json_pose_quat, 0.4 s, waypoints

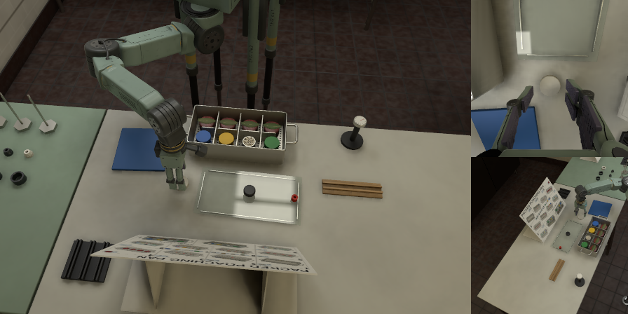R 714 156 52, 0 0 -100, 96 30 0, 58. Base. Camera 1162 516 933, -53 -22 -82, -39 92 0
{"arm": {"position": [0.714, 0.156, 0.052], "rotation": [0.001, 0.593, 0.805, -0.001], "gripper": 0.058}, "base": [0.000, 0.000, 0.000]}

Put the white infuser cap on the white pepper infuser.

{"arm": {"position": [0.715, 0.155, 0.026], "rotation": [0.002, 0.593, 0.805, 0.000]}}
